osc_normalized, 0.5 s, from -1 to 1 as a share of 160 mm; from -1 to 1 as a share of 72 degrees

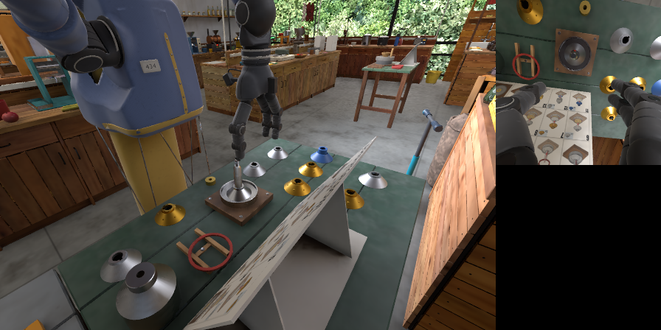R 683 -131 216, -1 0 -100, -3 100 0, 116, tips 0 -70 176, 15 68 178, -15 68 178. Base. Camera 977 -547 452, -53 67 -52, 80 60 -3

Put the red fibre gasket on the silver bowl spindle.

[0.037, -0.668, -0.338, -0.003, -0.002, 0.008, -0.53, 0.000, 0.000, 0.000, 0.000, 0.000, 0.000, 0.000, 0.000, 0.000, 0.000, 0.000, 0.000]
